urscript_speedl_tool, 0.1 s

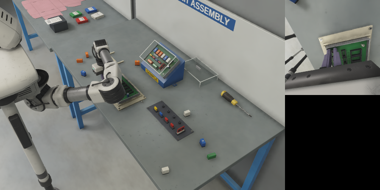R -221 1003 1208, 0 100 -1, 84 0 55, 8. Base. Camera 1044, -1 68 74, 100 1 0

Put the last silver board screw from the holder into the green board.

speedl(in_tool([0.000, -0.001, -0.020, 0.00, 0.00, 0.00]), a=5)
rq_move(202)
set_base([0.000, 0.000, 0.00])
